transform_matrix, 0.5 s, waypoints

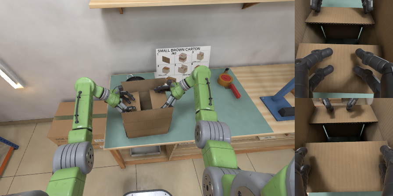R 583 -109 952, -4 73 -68, 100 6 0, 126, tips 18 -74 147, 18 74 147, -18 77 145, -18 -76 146. L 564 53 953, 5 -73 -69, -100 -6 0, 40, tips 18 28 147, 18 -28 147, -18 -27 146, -18 27 146. Base. Head -4 52. Camera 106 -5 1592, 62 -4 -79, -7 -100 0
right matrix: -0.037 0.998 -0.042 0.583 0.682 0.056 0.729 -0.109 0.730 -0.001 -0.683 0.952; gripper: 0.126; thumb: 0.018 -0.074 0.147; index: 0.018 0.074 0.147; middle: -0.018 0.077 0.145; ring: -0.018 -0.076 0.146
left matrix: 0.040 -0.998 0.048 0.564 -0.684 -0.062 -0.727 0.053 0.728 -0.004 -0.685 0.953; gripper: 0.040; thumb: 0.018 0.028 0.147; index: 0.018 -0.028 0.147; middle: -0.018 -0.027 0.146; ring: -0.018 0.027 0.146
base: 0.000 0.000 0.000
head: -0.068 0.905

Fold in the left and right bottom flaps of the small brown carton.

right matrix: -0.040 0.998 -0.040 0.583 0.716 0.057 0.696 -0.099 0.697 -0.001 -0.717 0.937; thumb: 0.018 -0.073 0.147; middle: -0.018 0.072 0.147; ring: -0.018 -0.072 0.147
left matrix: 0.044 -0.998 0.046 0.565 -0.717 -0.063 -0.694 0.045 0.695 -0.002 -0.719 0.937; gripper: 0.039; thumb: 0.018 0.026 0.147; index: 0.018 -0.027 0.147; middle: -0.018 -0.028 0.146; ring: -0.018 0.028 0.147
head: -0.064 0.904
